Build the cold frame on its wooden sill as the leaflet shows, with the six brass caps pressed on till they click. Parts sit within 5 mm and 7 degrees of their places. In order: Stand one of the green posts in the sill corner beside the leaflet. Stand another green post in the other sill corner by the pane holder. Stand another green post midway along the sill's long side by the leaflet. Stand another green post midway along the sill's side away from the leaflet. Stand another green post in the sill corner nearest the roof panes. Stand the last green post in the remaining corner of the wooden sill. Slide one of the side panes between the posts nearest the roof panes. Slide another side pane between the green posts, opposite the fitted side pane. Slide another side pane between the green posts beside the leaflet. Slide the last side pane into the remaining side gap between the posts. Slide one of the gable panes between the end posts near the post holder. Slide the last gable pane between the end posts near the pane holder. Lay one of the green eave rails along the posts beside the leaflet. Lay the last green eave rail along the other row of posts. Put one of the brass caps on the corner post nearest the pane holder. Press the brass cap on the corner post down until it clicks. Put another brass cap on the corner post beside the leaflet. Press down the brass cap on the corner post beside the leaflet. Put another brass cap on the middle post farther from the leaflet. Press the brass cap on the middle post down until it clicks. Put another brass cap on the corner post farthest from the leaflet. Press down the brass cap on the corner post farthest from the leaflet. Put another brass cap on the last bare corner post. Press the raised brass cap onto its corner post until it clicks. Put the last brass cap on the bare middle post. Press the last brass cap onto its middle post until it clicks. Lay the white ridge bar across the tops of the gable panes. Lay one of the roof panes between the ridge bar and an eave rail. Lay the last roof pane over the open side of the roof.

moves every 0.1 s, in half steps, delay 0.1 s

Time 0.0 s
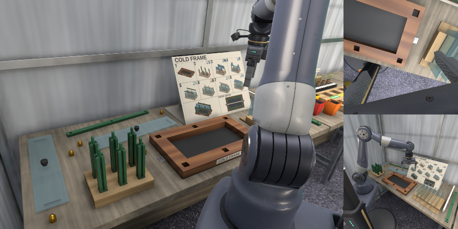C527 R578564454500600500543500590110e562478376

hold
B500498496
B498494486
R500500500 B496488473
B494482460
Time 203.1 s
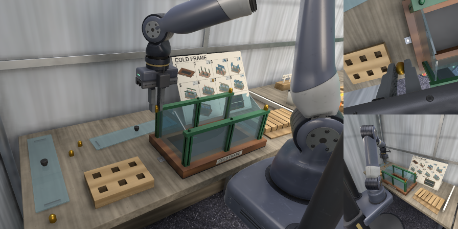C527 R501574410499600500586501551015e569476381

R608480517
R611482516
R611482516
R609484515
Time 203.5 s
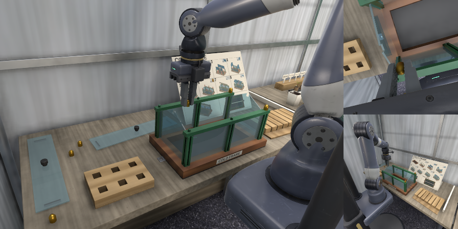C527 R524570414499600500586501551015e588472374

R608490517
R608500517
R606512516
R585530514
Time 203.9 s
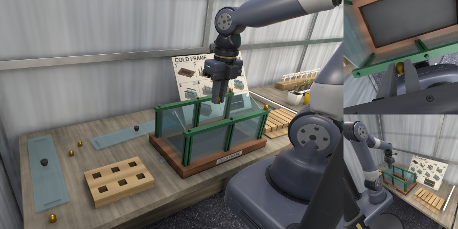C527 R548570417499600500586501551015e601473364

R562546511
R535546507
R514534503
R504516502
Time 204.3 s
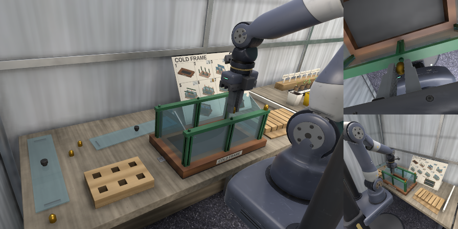C527 R556579418500600500586500551015e600473364

hold
hold
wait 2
R499502502
hold
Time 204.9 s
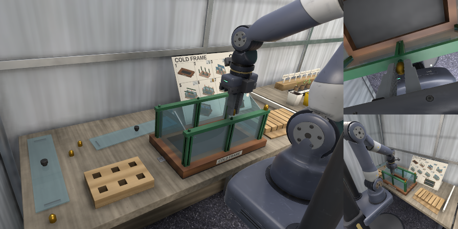C527 R556580418500600500586500551015e599472364

hold
hold
R501502498
R501506498
R501510498
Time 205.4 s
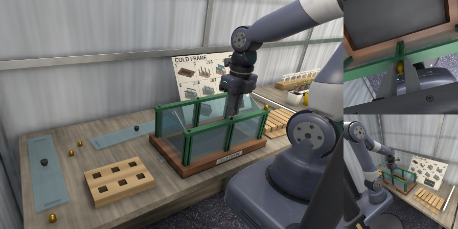C527 R556581418500600501586500551015e599472365

R502514501
R502512501
R500510500
hold
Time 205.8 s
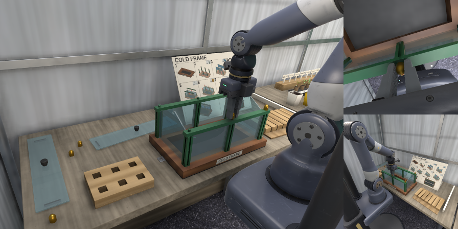C527 R556583418500600500586500551015e597472366

hold
hold
R502500501500500500511
hold
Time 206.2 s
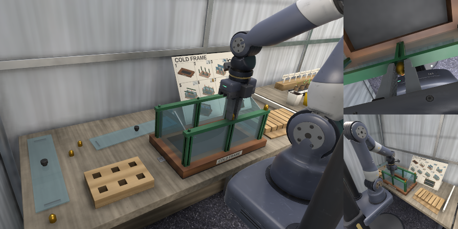C527 R556584418500600501586500551021e597472366

hold
hold
R500494500
R500482500
R502474501
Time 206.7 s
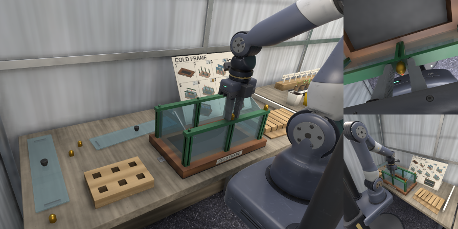C527 R556583418500600500586500551026e598472365

R502474501
R500482500
R500492500
hold
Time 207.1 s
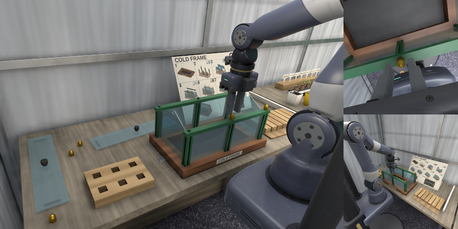C527 R556578418500600501586500551026e600473363

hold
R502500501500500500474
hold
hold
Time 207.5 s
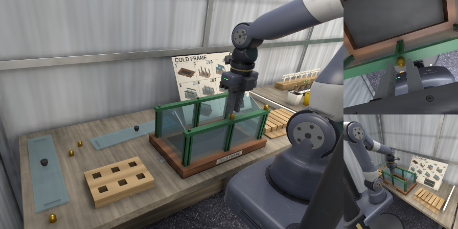C527 R556578418500600500586500551010e600473363

hold
hold
hold
R499504502
R499512502
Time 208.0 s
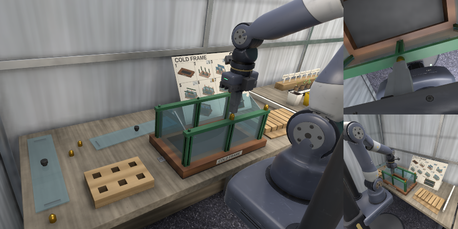C527 R556578418500600501586500551000e600473363

R500518500
R503520499
R503528499
R503530499
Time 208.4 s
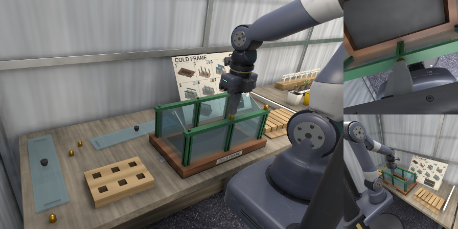C527 R556580418500600501586500551000e599472364

R504532497
hold
R499500502500500500510
R499500502500500500505
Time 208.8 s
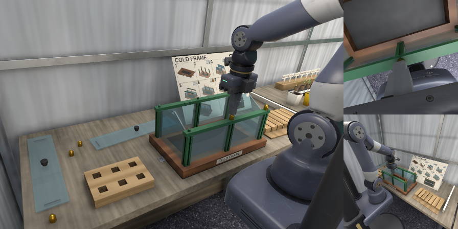C527 R556579418500600501586500551003e599473364

hold
hold
hold
R502490501
R500474500
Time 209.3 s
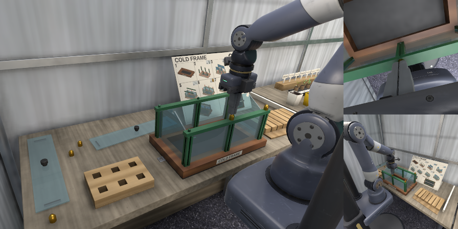C527 R556579418500600501586500551000e600473364

R489456495
R473450486
R447464468
R423484454
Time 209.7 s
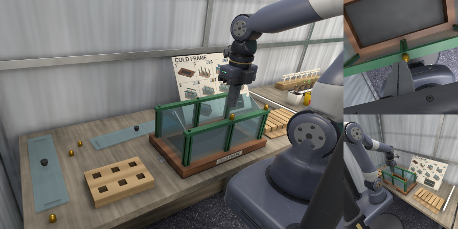C527 R551570416499600502586500551000e603473362

R412504448
R406518447
R410528447
R410534447
